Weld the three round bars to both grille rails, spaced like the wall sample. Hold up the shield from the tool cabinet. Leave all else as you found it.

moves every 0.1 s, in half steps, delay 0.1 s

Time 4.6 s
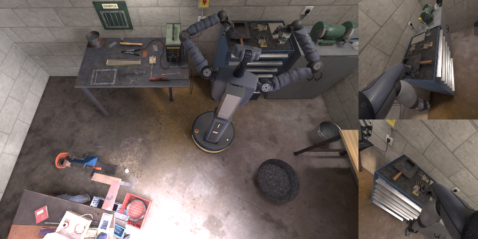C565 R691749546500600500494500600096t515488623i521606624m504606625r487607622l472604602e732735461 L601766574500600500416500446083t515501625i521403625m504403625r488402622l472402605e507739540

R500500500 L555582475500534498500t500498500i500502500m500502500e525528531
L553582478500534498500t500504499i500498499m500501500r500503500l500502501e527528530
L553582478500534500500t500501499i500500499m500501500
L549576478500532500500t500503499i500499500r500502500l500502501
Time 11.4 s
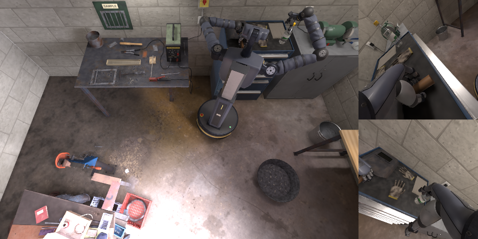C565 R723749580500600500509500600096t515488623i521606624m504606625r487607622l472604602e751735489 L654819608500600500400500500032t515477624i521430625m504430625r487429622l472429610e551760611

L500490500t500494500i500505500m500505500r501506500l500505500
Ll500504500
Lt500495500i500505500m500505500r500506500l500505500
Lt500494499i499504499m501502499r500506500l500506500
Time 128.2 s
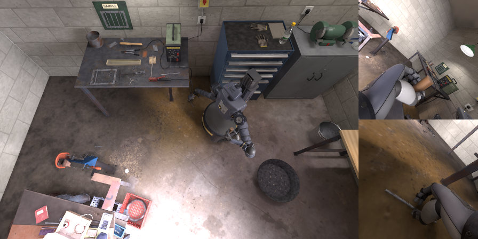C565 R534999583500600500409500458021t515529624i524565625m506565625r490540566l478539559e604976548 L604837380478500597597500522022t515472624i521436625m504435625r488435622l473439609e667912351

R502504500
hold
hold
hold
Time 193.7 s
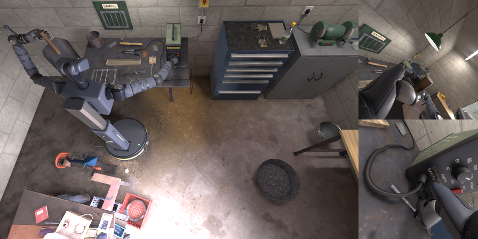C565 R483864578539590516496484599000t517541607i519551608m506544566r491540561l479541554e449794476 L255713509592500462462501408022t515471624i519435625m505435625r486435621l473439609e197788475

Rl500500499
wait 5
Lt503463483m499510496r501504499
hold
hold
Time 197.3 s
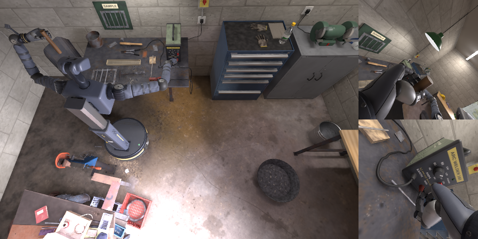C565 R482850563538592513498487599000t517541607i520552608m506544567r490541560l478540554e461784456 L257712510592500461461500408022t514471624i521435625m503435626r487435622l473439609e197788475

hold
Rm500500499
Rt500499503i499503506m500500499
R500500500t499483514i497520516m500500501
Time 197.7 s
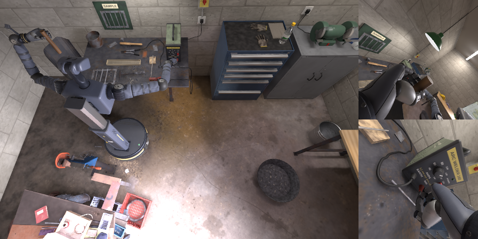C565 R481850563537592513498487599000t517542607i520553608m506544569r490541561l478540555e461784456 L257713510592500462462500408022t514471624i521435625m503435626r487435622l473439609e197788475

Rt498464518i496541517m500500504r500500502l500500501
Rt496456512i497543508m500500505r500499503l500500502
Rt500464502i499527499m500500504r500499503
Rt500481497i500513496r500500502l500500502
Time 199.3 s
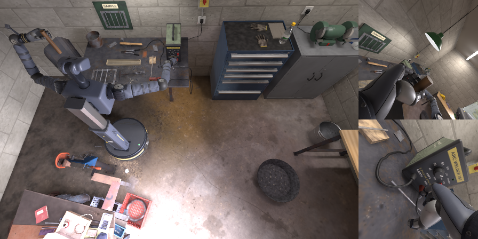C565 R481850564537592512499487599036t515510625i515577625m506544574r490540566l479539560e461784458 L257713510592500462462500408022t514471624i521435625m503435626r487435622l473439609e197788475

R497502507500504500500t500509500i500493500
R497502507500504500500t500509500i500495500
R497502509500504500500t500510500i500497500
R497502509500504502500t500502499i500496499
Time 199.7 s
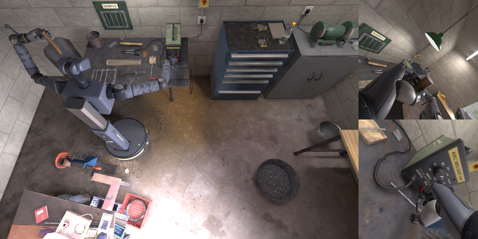C565 R480850565537592511502487599021t515520625i516568625m506544574r490540566l479539560e460785459 L257713510592500462462500408022t514471624i521435625m503435626r487435622l473439609e197788475

R497502509502504502500t500501500i500499500
R498502510502506500500t500502500i500499500
R496504511500506500500t500507499i500495499m500500498r500500498l500500498
R496502511500506500500t499504500i499500500m500500501r499500500l500499500
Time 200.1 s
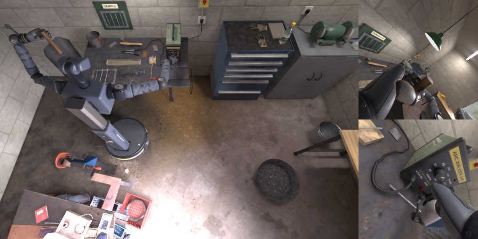C565 R480851567537592510506487599016t515524625i516566625m506544574r490540566l479539560e459786461 L257713510592500462462500408022t514471624i521435625m503435626r487435622l473439609e197788475

R498502510500506500500t500504499i500497499m500500499r500501500l500500499
R496502511500506502500t500499500i500502500m500500501r500500501l500500501
R498502510502506502500t500499500
R498502510i499502501
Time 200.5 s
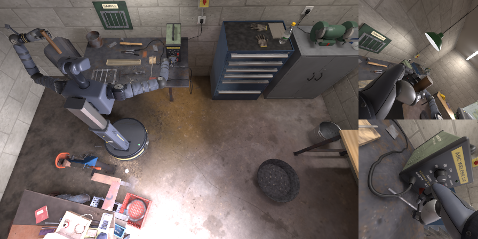C565 R479851569537593509510487599010t515529624i516563625m506543573r490540566l479539559e458787464 L257713510592500462462500408022t514471624i521435625m503435626r487435622l473439609e197788475

R496504511500504500500 Lt506464484m501511496
R496504511500506500500
R498502510500506502500
R497502509500506502500
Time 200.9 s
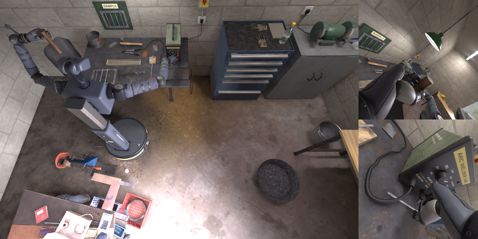C565 R478852572537593508514486598012t515528624i515566626m506543574r490540566l479539560e456788467 L257713510592500462462500408022t515471624i521435625m504435626r487435622l473439609e197788475

R497502509
R497502509500504500500
R499508508
R501514506502502500500e495498507
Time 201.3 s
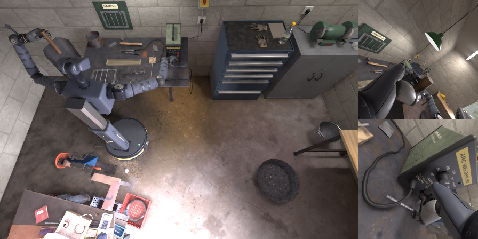C565 R478853574536593506518486597012t515528624i515566626m506543574r490540566l479539560e454789470 L257713510592500462462500408022t515472624i521435625m504435626r487435622l473439609e197788475

R504520501e495504509
R504520501500500500500
R502522502
R505520503
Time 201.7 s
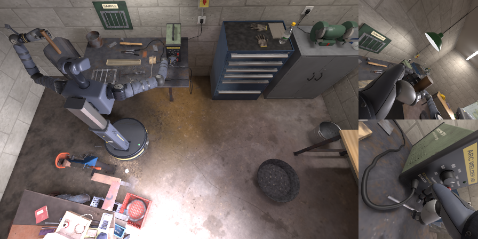C565 R478857575536593507518486597012t515528624i515566626m506543574r490540566l479539560e453790472 L257713510592500462462500408022t515472624i521435625m504435626r487435622l473439609e197788475

R504520501
R502518502
R500514502
R502512502
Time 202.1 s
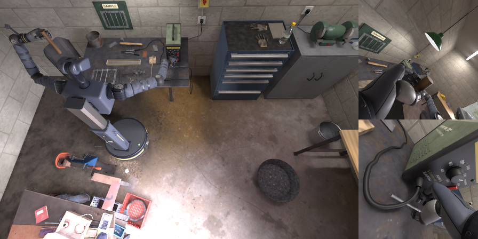C565 R479861576536593507518486597012t515528624i515566626m506543574r490540566l479539560e451793473 L257713510592500462462500408022t515471624i521435625m504435626r487435622l473439609e197788475

R504512499
R502514500
R502510500
hold
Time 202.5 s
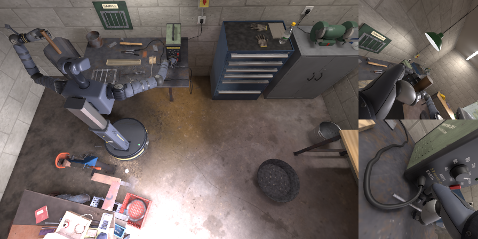C565 R479863576536593507518486597012t514528624i515566626m506543574r490540566l479539560e450794474 L256713510592500462462500408022t515472624i521435625m504435626r487435622l473439609e197788475

hold
Rt501501501i500498500
Rt502504501i501494500
Rt501504500
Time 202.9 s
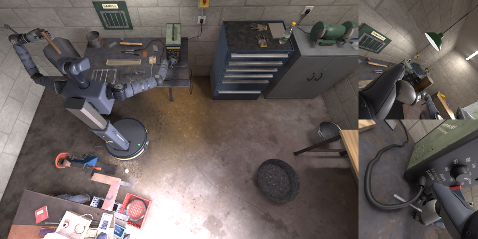C565 R479863576536593507518486597011t514529624i515565626m506543574r490540566l479539560e450794474 L256713510592500462462500408022t515472624i521435625m504435626r487435622l473439609e197788475

Rt501506500i500494500
Rt501505500i500494500
Rt502505500i501494500
Rt502505500i501494500
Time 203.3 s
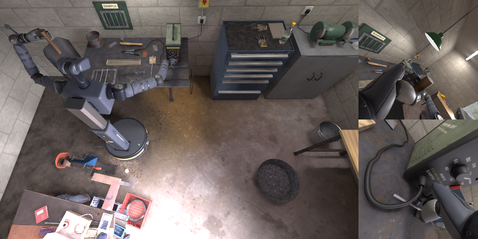C565 R479863576536593507518486597002t513534624i516558626m506543574r490540566l479539560e450794474 L256713510592500462462500408022t515472624i521435625m504435626r487435622l473439609e197788475

Rt502505500i501495499
Rt502505500i500499499
Rt502501499i500497499
Rt502505498i501493498m500500499r500500499l500500499
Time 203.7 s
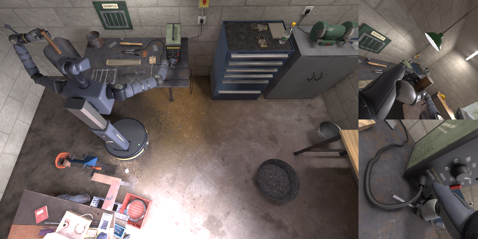C565 R479863576536593507518486597000t513538625i516554626m506543574r490540566l479539560e450794474 L256713510592500462462500408022t515472624i521435625m504435626r487435622l473439609e197788475

Rt502505498i501491498m500500497r500500497l501500497
hold
Ri501493498m500500497r500500497l501500497
R498506498501502504500t502506499i501494498m500500497r500500497
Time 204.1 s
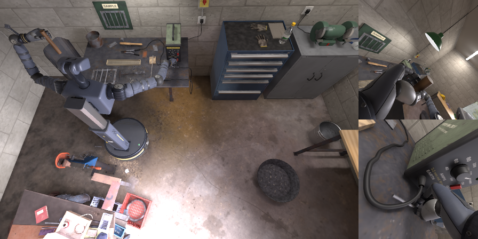C565 R479863576536593507518486597000t513538624i517551626m506543571r490540563l479539557e450794474 L256713510592500462462500408022t515472624i521435625m504435626r487435622l473439609e197788475

R495506497504506510500m500500497l500501498
R491506493504510516500
R487506492505512521500m500500498r500501498l500501499
R485506492508514523500
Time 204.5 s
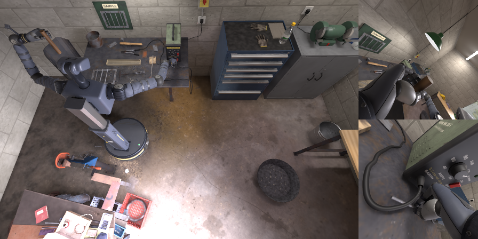C565 R478863575529595508524484596000t513539624i517550625m506544568r490540561l479540555e451794473 L257713510592500462462500408022t515472624i521435625m504435626r487435622l473439609e197788475

R484506490508516525500
R486506488506516523500
R489506483505516517500
R491506481502514512500m500501499r499501499l500500499
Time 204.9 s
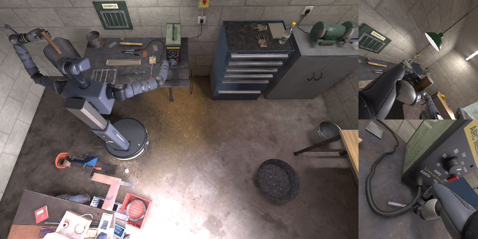C565 R475863574515598511536484592000t513539624i517550625m506544567r490541560l479541554e453794470 L257713510592500462462500408022t515472624i521435625m504435626r487435622l473439609e197788475

R491506481499514508500t502507498i501493497m500501500r500501500l501500500
R494508487499510506500t502504499i500498499m500500501r500501501l500500501
R497508492t502508498i501494498
Rr499500500l500499500 Lt504464484m500511495r501505499
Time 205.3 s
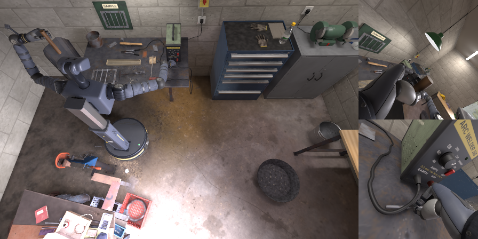C565 R473863571510599511546485588000t513539624i517549625m506544567r490542560l479541554e454794467 L256713510592500462462500408022t516472624i521435625m504435626r487435622l473439609e197788475

Rm500500499r500500499l500500499
Rr500500499
hold
hold
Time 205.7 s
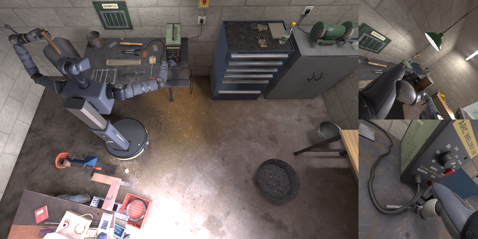C565 R473863571510599511546485588000t513540624i517549625m506544567r490541559l478541554e454794467 L256713510592500462462500408022t515472624i521435625m504435625r487435622l473439609e197788475

Rt503506499i501494498
Rt502505498i501495498m500500501
Rt502505498r500500501l501500501
hold
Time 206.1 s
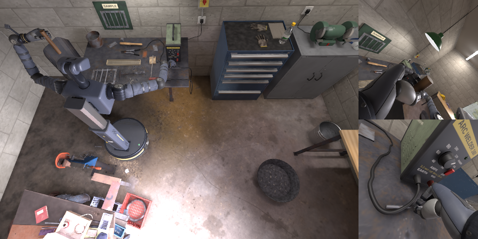C565 R473863571510599511546485588000t513539624i517549625m506544567r490541559l478541554e454794467 L256713510592500462462500408022t515472624i521435625m504435625r487435622l473439609e197788475

Ri501497499
Rt502506498
R500504498498498500500t502505498i501498499m500500501
R500496500494494503500t502499499i500505501m500500503r500500502l500500501
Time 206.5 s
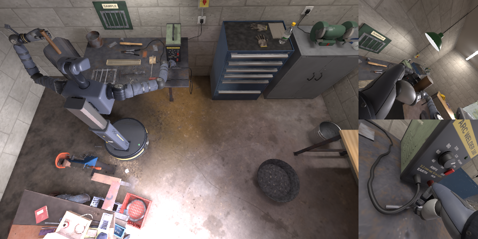C565 R473863571510599511546485588000t513539624i518548625m506544567r490541560l479541555e454794467 L257713510592500462462500408022t515472624i521435625m504435625r487435622l473439609e197788475

R501490504492492503500t501493500i498516503m500500505r500498503l500500503
R501490506494494503500t501490500i498520502m500500505r500498504
R501496504496496503500t501492500i498514500m500500504r500499503
R500498502i499505498r500500502l500500501e499492508
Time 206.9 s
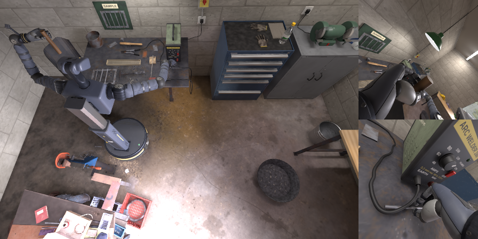C565 R473862571507599507542490590008t514531624i516563627m506544573r490540564l479540557e454793469 L257713510592500462462500408022t515472624i521435625m504435625r487435622l473439609e197788475

Rt500499500l500499501
Rr500501501
R500502500t500501501i499500500l500499501
R502510500r500500501
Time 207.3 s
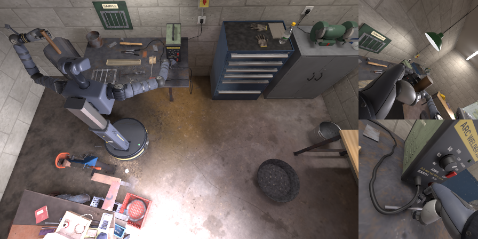C565 R473861572507600507542491590011t514528624i516565626m506544575r490540566l478540559e454792469 L257713510592500462462500408022t515472624i521435625m504435625r487435622l473439609e197788475

R501514496
R498508490
R498502486
R499500482
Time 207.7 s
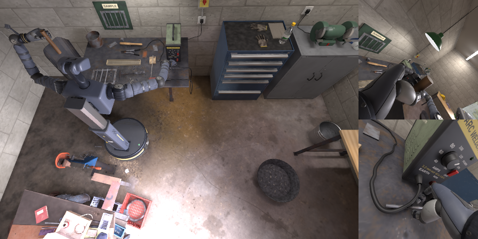C565 R473863571507600507542491590010t515530625i515565626m506544575r490540566l478539559e454792469 L257713510592500462462500408022t515472624i521435625m504435625r487435622l473439609e197788475

R501500482
R500500484
R500500484
R499502482
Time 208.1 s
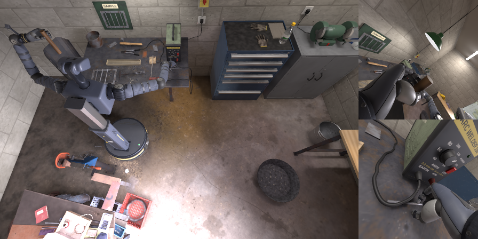C565 R473863567507600507542491590010t515530625i515565626m506544575r490540566l478539559e456792465 L257713510592500462462500408022t515472624i521435625m504435625r487435622l473439609e197788475

R499502482
R500502484i500499500
R500502484i500498500
R499502482i500498499
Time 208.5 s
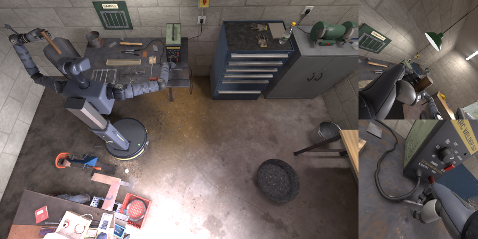C565 R472863564507599507542490590010t515530625i515566626m506544575r490540566l478539559e458791461 L257713510592500462462500408022t515472624i521435625m504435625r487435622l473439609e197788475

R500502484
Ri500498499
hold
Ri500498500
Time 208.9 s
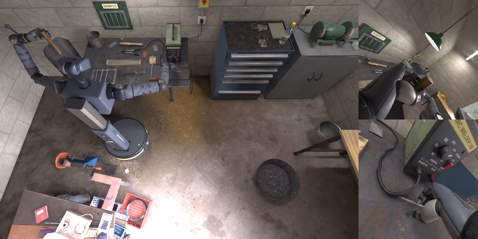C565 R472863561507600507542491590009t515530625i515564625m506544575r490540566l478539559e459791459 L257713510592500462462500408022t515472624i521435625m504435625r487435622l473439609e197788475

hold
R500496500t500500499
R500486502
R505474503498498500500
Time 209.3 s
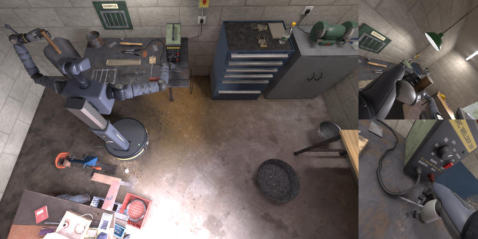C565 R472863561507600507542491590009t515530624i515563625m506544575r490540566l478539559e459791459 L257713510592500462462500408022t515472624i521435625m504435625r487435622l473439609e197788475

R509470505496492503500i500502500
R515472506495484505500t500500501
R521476507493480505500
R521482505493478507500
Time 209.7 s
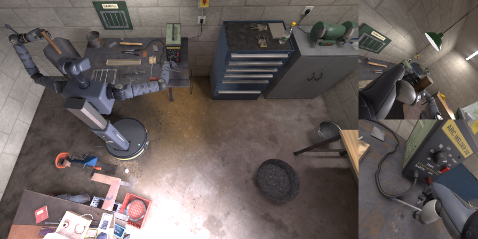C565 R474857562504600504534495594009t515530624i515564625m506544575r490540566l478539559e459788461 L257713510592500462462500408022t515472624i521435625m504435625r487435622l473439609e197788475

R519486503493480507500
R514490502497486505500
R506494501
R502498500500498500500
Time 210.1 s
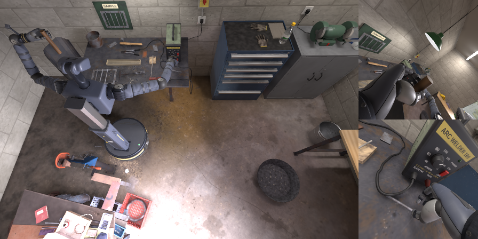C565 R478854563500600500523500597009t515530625i515564625m506544575r490540566l478539559e458788463 L257713510592500462462500408022t515472624i521435625m504435625r487435622l473439609e197788475

hold
hold
Rt500499500i499502501
Rt500493501i499511502
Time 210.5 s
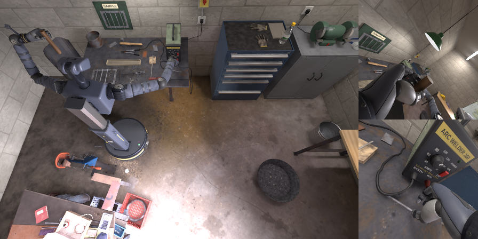C565 R478854563500600500522500597009t515530625i515564625m506544575r490540566l478539559e458788463 L257713510592500462462500408022t515472624i521435625m504435625r487435622l473439609e197788475

Rt500478502i499525502
Rt500466500i500532499
Rt500467497i501529496
hold
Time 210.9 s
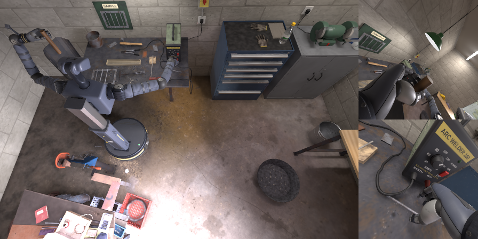C565 R478854563500600500522500597044t515508627i514590627m506544575r490540566l478539559e458788463 L257713510592500462462500408022t515472624i521435625m504435625r487435622l473439609e197788475

hold
hold
hold
Rt501506501i500494502
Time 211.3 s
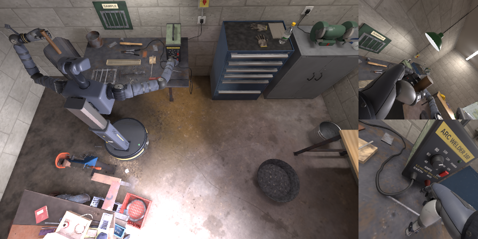C565 R478854563500600500522500597072t515488623i515606624m506544575r490540566l478539559e458788463 L257713510592500462462500408022t515472624i521435625m504435625r487435622l473439609e197788475

Rt501511501i500488502
R500502500t500514500i500489501
Rt500511496i500489496
R500504500t500511490i500489490
